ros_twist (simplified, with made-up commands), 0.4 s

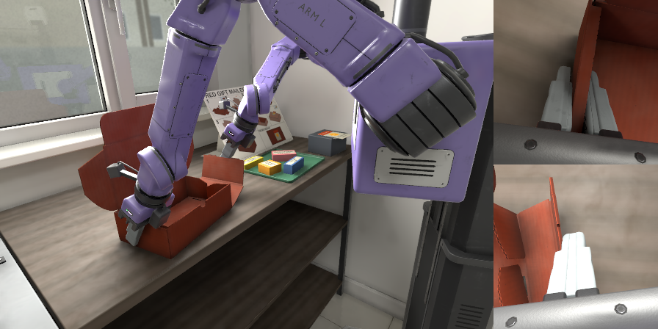R 481 -100 101, 53 -8 -85, -19 -98 -3, 0. L 563 225 29, 51 -8 -86, -19 -98 -3, 13. Base. Camera 155 659 382, 30 -89 -35, -95 -31 -4

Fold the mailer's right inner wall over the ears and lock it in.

right_twist: {linear: {x: 0.026, y: 0.139, z: 0.041}, angular: {x: 0.40, y: -0.08, z: 0.01}}
right_gripper: {position: 0.041}
left_twist: {linear: {x: 0.000, y: 0.000, z: 0.000}, angular: {x: 0.00, y: 0.00, z: 0.00}}
left_gripper: {position: 0.000}
cmd_vel: {linear: {x: 0.000, y: 0.000}, angular: {z: 0.000}}
